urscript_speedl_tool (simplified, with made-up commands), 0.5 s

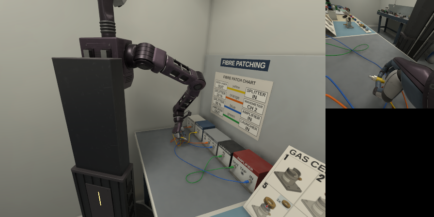R 137 507 831, 44 87 -21, -61 12 -79, 2, tips 14 27 90, 16 45 92, 6 38 54, -8 35 48, -18 35 43. Base. Camera 576, 0 34 94, 100 -1 0

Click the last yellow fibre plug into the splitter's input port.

speedl(in_tool([0.018, -0.045, 0.028, 0.48, -0.12, -0.53]), a=5)
rq_move(255)
set_thumb([0.000, 0.000, 0.000])
set_index([0.000, 0.000, 0.000])
set_middle([0.000, 0.000, 0.000])
set_ring([0.000, 0.000, 0.000])
set_little([0.000, 0.000, 0.000])
set_base([0.000, 0.000, 0.000])
